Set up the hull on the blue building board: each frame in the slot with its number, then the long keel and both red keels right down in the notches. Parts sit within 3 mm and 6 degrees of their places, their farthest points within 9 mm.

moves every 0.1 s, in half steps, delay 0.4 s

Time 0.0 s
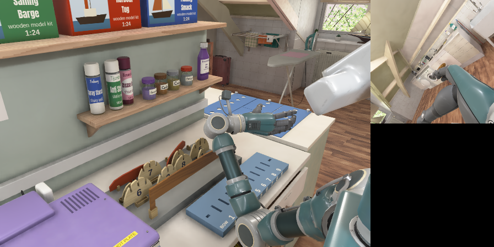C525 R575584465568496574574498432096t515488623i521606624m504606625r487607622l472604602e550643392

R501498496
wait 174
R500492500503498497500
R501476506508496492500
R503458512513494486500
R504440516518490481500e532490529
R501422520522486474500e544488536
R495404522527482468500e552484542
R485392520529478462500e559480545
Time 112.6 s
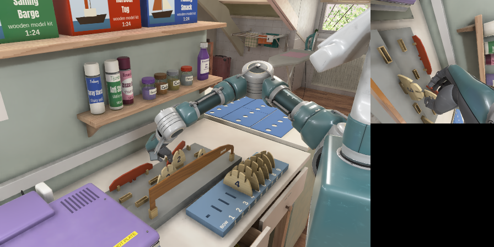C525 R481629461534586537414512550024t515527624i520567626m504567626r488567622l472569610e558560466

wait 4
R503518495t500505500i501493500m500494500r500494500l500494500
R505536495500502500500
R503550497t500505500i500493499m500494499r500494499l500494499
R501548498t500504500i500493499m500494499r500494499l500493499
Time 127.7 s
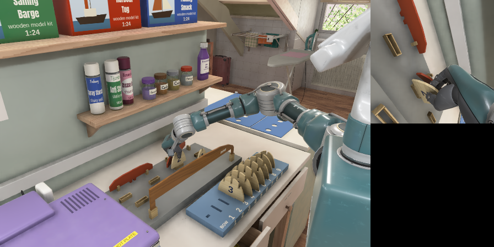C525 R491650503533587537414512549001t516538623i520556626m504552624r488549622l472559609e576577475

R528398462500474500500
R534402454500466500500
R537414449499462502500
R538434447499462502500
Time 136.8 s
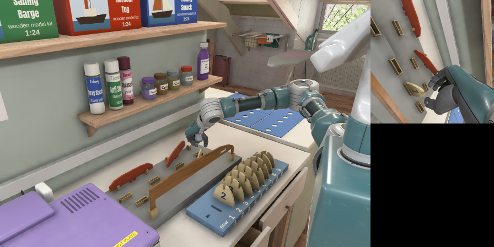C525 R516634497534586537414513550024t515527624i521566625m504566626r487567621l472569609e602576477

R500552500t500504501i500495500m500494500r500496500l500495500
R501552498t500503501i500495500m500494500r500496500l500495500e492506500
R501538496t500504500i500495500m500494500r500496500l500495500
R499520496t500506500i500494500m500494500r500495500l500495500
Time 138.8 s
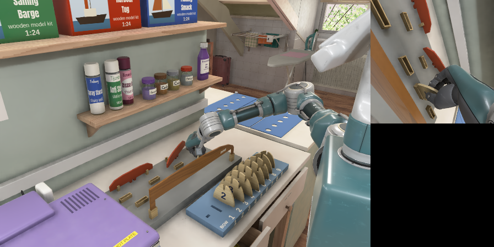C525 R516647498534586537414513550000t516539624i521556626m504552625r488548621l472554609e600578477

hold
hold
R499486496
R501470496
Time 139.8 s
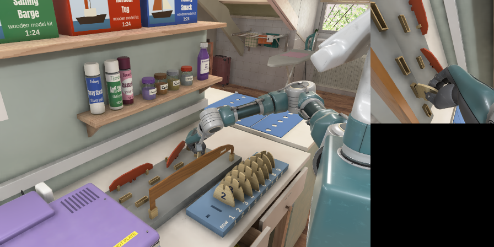C525 R515638497533587538413512548000t516539624i522557626m504552626r487548621l472559609e603576477

R513446445498460500500
R513474445500460502500
R513494445499462502500
R513498445499462502500
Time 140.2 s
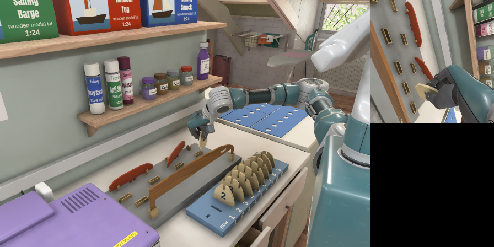C525 R517618488523587543405511529000t516539624i522557626m504552626r487548621l472559609e611574475

R514500443499462502500
R514498443499460502500
R513498445499460502500
R513500447499462502500
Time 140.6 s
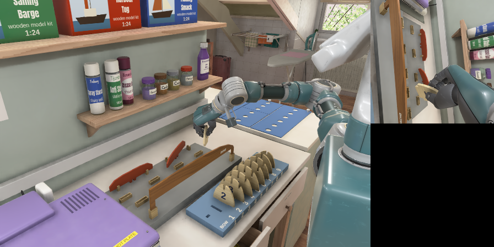C525 R519613477508587548400509500000t516539624i522557626m504552626r487548621l472559609e619576474

R513500447499462502500
R513498445499460502500
R513498445499460502500
R513502445499462502500
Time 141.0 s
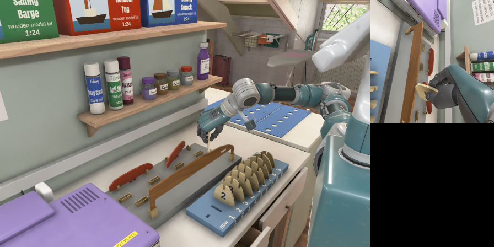C525 R521612466493588548405508471000t516539624i522557626m504552626r487548621l472559609e626578471

R513516447499462502500
R513534447498460500500
R513558447498460500500
R511578448499462502500
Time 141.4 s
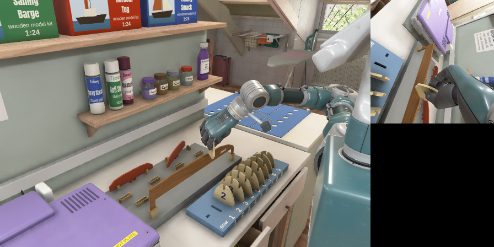C525 R523612455478588543417506445000t516539624i522557626m504552626r487548621l472559609e631579469

R511590448499462502500
R512592450499462502500
R510588458499470502500
R507580471499480502500
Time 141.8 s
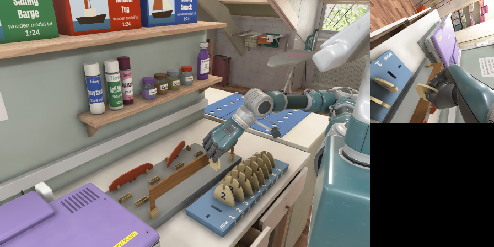C525 R525622444466588534436505424000t516539624i522557626m504552626r487548621l472559609e634580468

R504556484500490500500
R502532493
R501512496
hold
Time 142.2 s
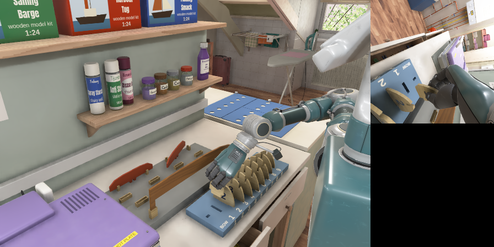C525 R527641435457587525456504410000t516539624i522557626m504552626r487548621l472559609e631581469

hold
R499502496502500500500
R499506496507502496500
R500510498511502495500
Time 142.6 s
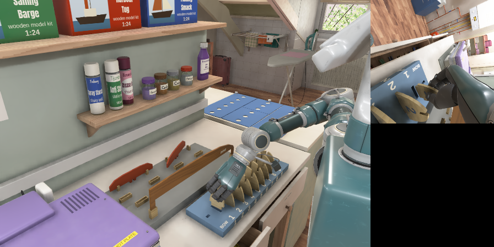C525 R527647434457587523458504409000t517539624i522557626m504552626r487548621l472559609e630581470

R500510498
R500510498
R501508498
R501508496
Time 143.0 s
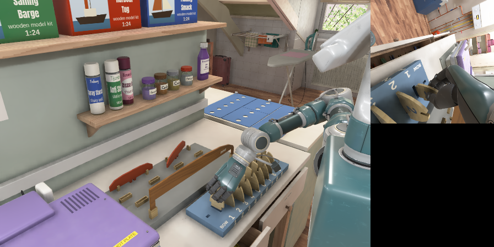C525 R527649434459587527457508410000t517539624i522557626m504552626r487548621l472559609e628582470

R501510496
R500510498
R501512498
R501512498
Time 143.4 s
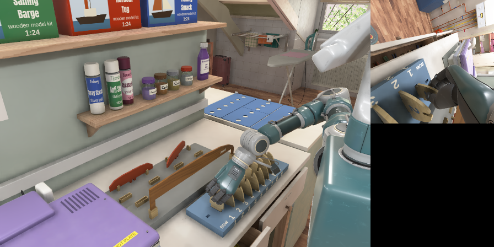C525 R527651434459587528457509410000t516539624i522557626m504552626r487548621l472559609e627582471

R501512498
R501512498
R500510498
hold
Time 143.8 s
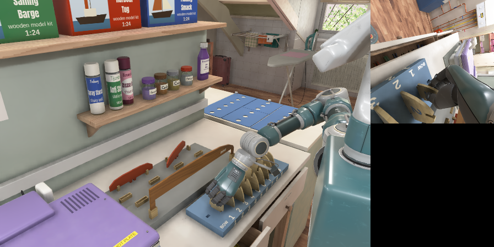C525 R527653434459587528457509410000t516539624i522557626m504552626r487548621l472559609e627582471

hold
R501502498t500513495i499493498m500496498r500499500
R501498498t500501500i500499500m500499500r500499500
R500496498t500499500i500501500m500501500r500501500l500501500
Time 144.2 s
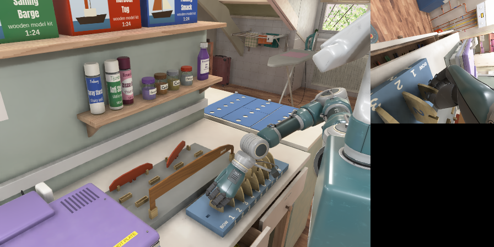C525 R527654434459587528458509410000t516539624i522557626m504552626r487548621l472559609e626582471

R499492496t500499500i500501500m500501500r500502500l500502500
R499482496t500499499i500502499m500502499r500503500l500503500
R501468496t500498499i500502499m500503499r500503500l500503500
R501442496t499492500i500507500m500510500r500508500l500507500
R497418497500502500500t499490500i499508500m501512500r500513500l501508500
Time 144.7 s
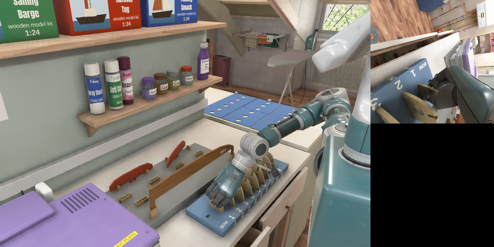C525 R527653434459587528458509410004t517537624i522559627m503553626r487549621l472560609e626582471

R486404503498508499500t499493501i499505500r501510500l501505500
R472402511496516499500r500509500
R454414522492524500500
R441434529487530499500
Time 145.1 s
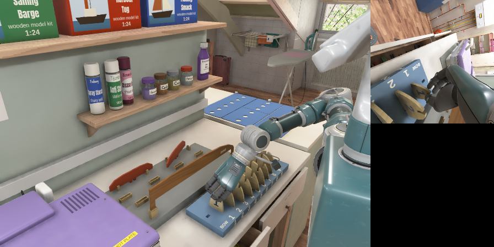C525 R527642434459587528457509410019t516530624i522565626m503562625r487558621l472568609e629581470

R436462533485534500500
R434486533485536500500
R436498533485538500500e453492512
R436498533486538502500e453488510
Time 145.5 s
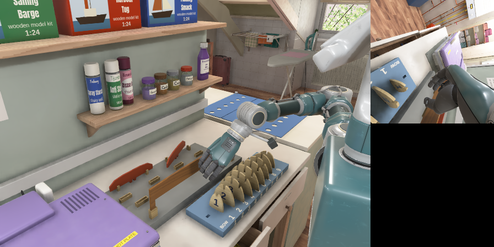C525 R519624439464589529443504418025t515527625i521566626m504567625r487567621l472569609e624579472

R436498533486536502500
R436498533485536500500
R436500533485536500500
R436500533488536501500
